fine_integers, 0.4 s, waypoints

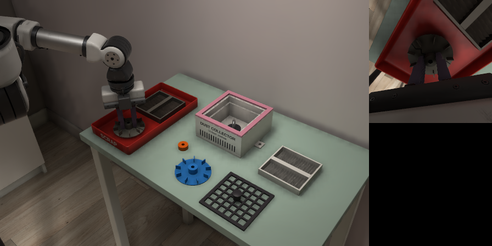R 556 121 26, 0 0 -100, 89 -46 -1, 22. Base. Camera 169 -662 674, 48 63 -61, 78 -63 -5
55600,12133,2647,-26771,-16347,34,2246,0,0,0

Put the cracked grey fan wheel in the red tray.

55618,12175,2012,-26726,-16316,-65,3646,-19,2,0
